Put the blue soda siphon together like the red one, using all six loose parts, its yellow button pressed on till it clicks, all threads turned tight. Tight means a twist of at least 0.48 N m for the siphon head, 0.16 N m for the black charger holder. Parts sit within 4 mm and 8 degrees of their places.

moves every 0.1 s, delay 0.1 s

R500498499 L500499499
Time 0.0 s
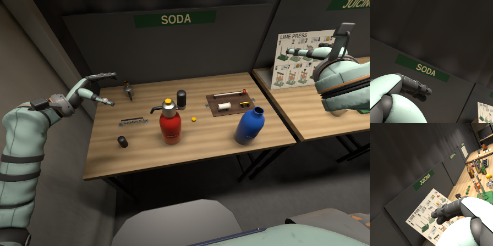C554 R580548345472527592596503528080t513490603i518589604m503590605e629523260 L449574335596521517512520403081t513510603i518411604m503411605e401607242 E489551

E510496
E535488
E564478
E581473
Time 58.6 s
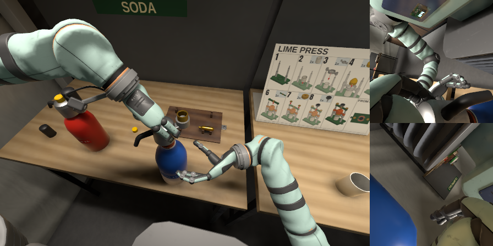C552 R501593293410500544456500410080t513490603i517585605m503589605e576618234 L487569299521595524424500565044t513491604i518434605m503435605e391531292 E512543

hold
hold
R501499499
hold
hold
L501498499
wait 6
R497499501
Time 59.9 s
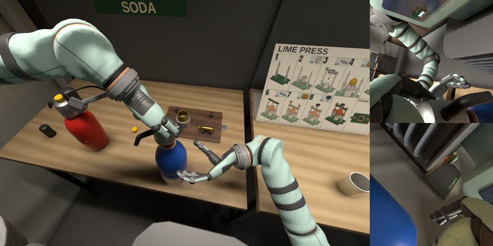C552 R502593293410500544456500410080t513490603i517585605m503589605e576618234 L487569299521595523424500565044t512491604i518434605m503435605e391531292 E512543

R491499503e499498507
R484499506501500501500e499496512
R479499509e497495516
R477500510e495494519
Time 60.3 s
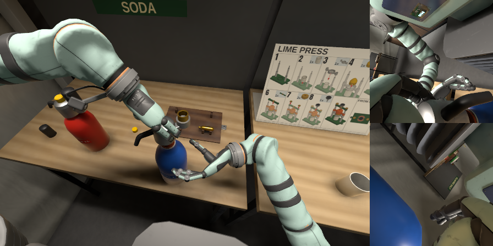C552 R496593296410499544456500410080t513490603i517585605m503589605e575617239 L487569299521595524424500565044t512491604i518434605m503435605e391531292 E512543

R478500510e495494518 Le501497500
R483501508e496494515
R489501506e498496511
R495500503i501504499e499498506 L501498498
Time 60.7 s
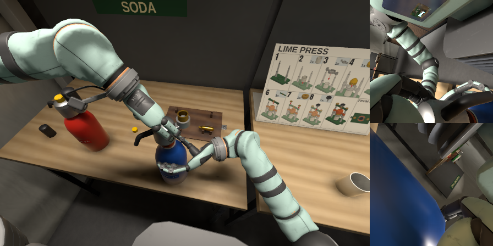C552 R487594300410499544456500410080t513489603i517586605m503589605e574615246 L487569299521595523424500565044t512491604i518434605m503435605e391530292 E512543

R499500501
Ri501504499
Rt500506502i501500500m500496501
Rm500494501
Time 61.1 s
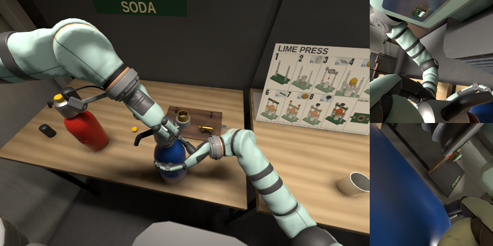C552 R486594301410500544456500410080t513489603i518591604m503589605e573614246 L487569299521595523424500565044t512491604i518434605m503435605e391530292 E512543

hold
Rt501503501i500498501m500496500
Rm500496500
Rt501500500m500496500
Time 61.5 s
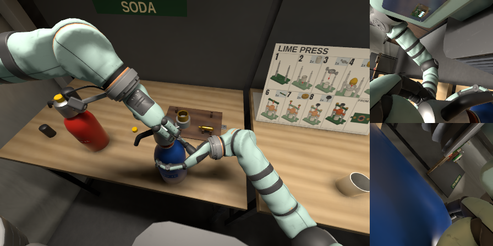C552 R487594301410499544456500410080t512491604i518592603m503583606e573614246 L487569299521595523424500565044t512491604i518434605m503435605e391530292 E512543

Rm500496500
Rm500496500
Rt500501500m500496500
Rm500495500
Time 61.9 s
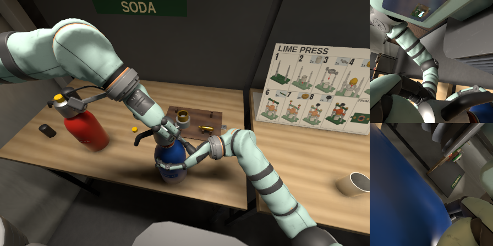C552 R487594301410499544456500410080t513489603i518591604m503578606e573614246 L487569299521595524424500565044t512491604i518434605m503435605e391530292 E512543

Rm500495500
Rm500495500
Rm500495500
Rm500495499
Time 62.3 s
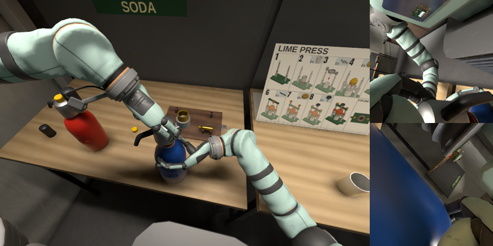C552 R487594301410499544456500410079t513489603i518590604m503572606e573614246 L487569299521595524424500565044t512491604i518434605m503435605e391530292 E512543

Rm500495499
Rt500512503i499495502m500498500
Rt500525503i499487503m500495499
Rt501537501i499479504m500491498
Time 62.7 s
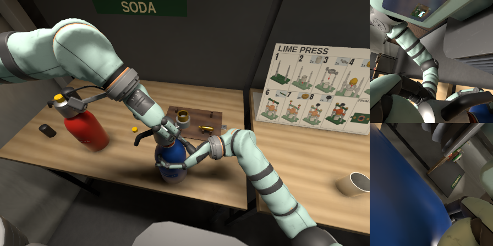C552 R487594301410499544456500410072t512494604i518587605m503570605e573614246 L487569299521595524424500565044t512491604i518434605m503435605e391530292 E512543

Rt502537499i500478503m501487497
Rt506534498i499478503m501485497
Rt508531497i499478502
Rt509530497
